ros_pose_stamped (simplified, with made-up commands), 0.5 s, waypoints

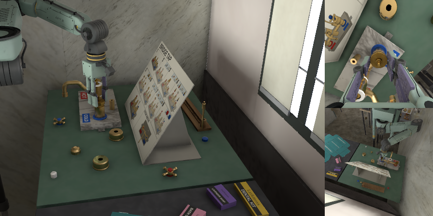R 507 107 860, 0 0 -100, -85 -53 0, 39. Base. Camera 427 -1116 1456, 22 86 -46, 97 -24 2
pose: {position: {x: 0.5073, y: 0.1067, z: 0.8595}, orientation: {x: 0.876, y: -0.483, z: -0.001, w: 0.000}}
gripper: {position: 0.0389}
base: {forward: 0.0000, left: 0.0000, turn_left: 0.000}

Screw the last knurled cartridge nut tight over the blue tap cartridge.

pose: {position: {x: 0.5082, y: 0.1066, z: 0.8595}, orientation: {x: 0.768, y: -0.641, z: -0.001, w: 0.000}}
gripper: {position: 0.0293}
